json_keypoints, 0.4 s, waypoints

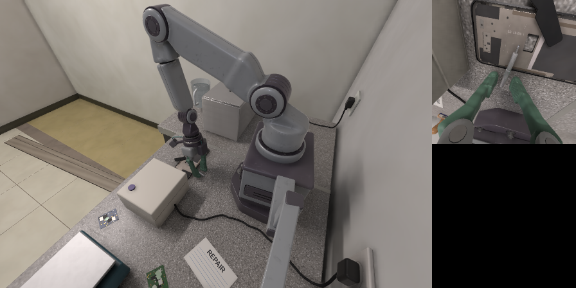R 239 14 19, -21 17 -96, -22 -97 -13, 24. Camera 30 383 551, 26 -68 -69, -93 -36 0
{"arm": {"points": [264.1, -7.1, 134.4, 243.3, 35.1, 21.9, 233.8, -7.4, 16.3]}}

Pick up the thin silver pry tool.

{"arm": {"points": [263.9, -7.6, 130.8, 240.8, 23.4, 16.8, 236.3, 4.1, 14.2]}}
